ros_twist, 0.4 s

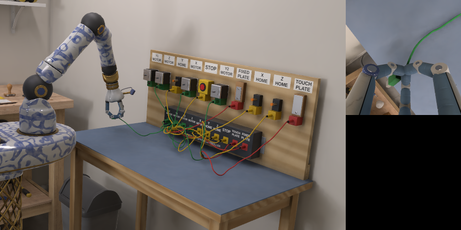R 532 119 67, 22 -7 -97, -88 -45 -16, 0, tips 0 -4 134, 8 4 132, -4 8 134. Base. Camera -693 -1588 582, 66 71 -23, 74 -67 7

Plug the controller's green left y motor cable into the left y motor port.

twist: {linear: {x: -0.006, y: 0.002, z: -0.023}, angular: {x: -0.03, y: 0.03, z: 0.14}}
gripper: {position: 0.011}
thumb: {thumb_x: 0.000, thumb_y: -0.017, thumb_z: 0.020}
index: {index_x: 0.018, index_y: 0.011, index_z: 0.026}
middle: {middle_x: -0.018, middle_y: 0.010, middle_z: 0.030}
cmd_vel: {linear: {x: 0.000, y: 0.000}, angular: {z: 0.000}}
